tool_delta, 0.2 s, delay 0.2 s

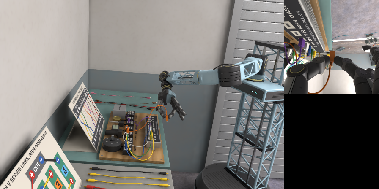R 206 652 1553, 0 63 -77, 100 -7 -5, 5, tips 0 -15 174, 30 100 174, 0 14 177, -30 103 174. Base. Camera 1612, 3 32 95, 100 -8 0

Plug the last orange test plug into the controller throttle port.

R498410501493498496495t500520490i500495502m500467481r500505496 B500500500
